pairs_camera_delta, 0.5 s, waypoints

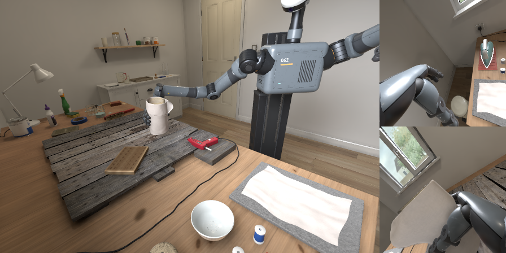R -170 -53 930, 57 54 -62, -82 29 -50, 91, tips 14 -11 122, 28 96 124, 6 96 125, -17 96 121. L 493 -160 410, 6 91 41, 2 -41 91, 96, tips 17 13 122, 29 -106 123, 6 -107 125, -18 -107 121. Camera 1256, -6 -91 -41

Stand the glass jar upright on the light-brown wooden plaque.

R: position x=-62 y=+46 z=-90 rotation rx=+0.6 ry=+11.9 rz=+5.6 grip=-15 thumb thumb_x=+3 thumb_y=+34 thumb_z=+5 index index_x=-2 index_y=-22 index_z=+1 middle middle_x=+0 middle_y=-13 middle_z=+0 ring ring_x=+0 ring_y=-6 ring_z=+0 | L: position x=+1 y=+0 z=+0 rotation rx=+0.0 ry=+0.0 rz=+0.1
